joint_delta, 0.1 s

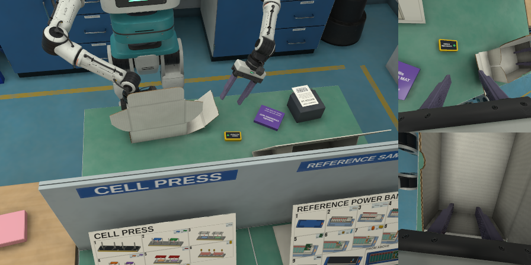R joints 88 19 -112 84 89 -71 -26, 481 -98 15, 0 -6 -100, 100 3 0, 59. L joints 86 72 -96 94 112 -61 13, 488 316 117, 18 -46 -87, -8 -89 46, 75. Torso joints 399. Base. Camera 1465 -45 1272, -58 14 -81, 19 98 3

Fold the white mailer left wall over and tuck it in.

R487493492487492509503499 L454503502478530556435500 T498 B500500500
